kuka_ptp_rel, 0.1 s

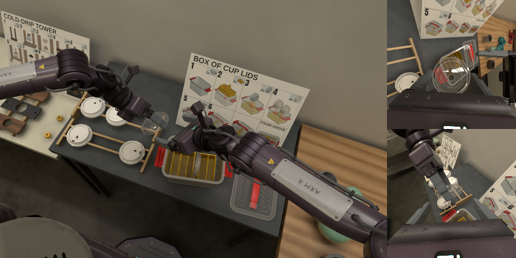R joints 118 42 -125 118 -14 8 -75, 479 36 269, 22 76 -61, 93 -35 -10, 104. L joints 101 60 -100 111 -51 20 -42, 493 107 239, 13 -60 -79, -24 -79 56, 93. Torso joints 748. Base. Camera 150 -119 944, 46 13 -88, 37 -93 6

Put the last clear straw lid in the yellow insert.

R: PTP_REL {A1 -0.16, A2 0.20, A3 0.00, A4 0.21, A5 0.80, A6 -0.33, A7 -2.18}
L: PTP_REL {A1 -0.09, A2 -0.28, A3 0.09, A4 -0.23, A5 0.07, A6 0.15, A7 0.47}
L: GRIP(91.1)
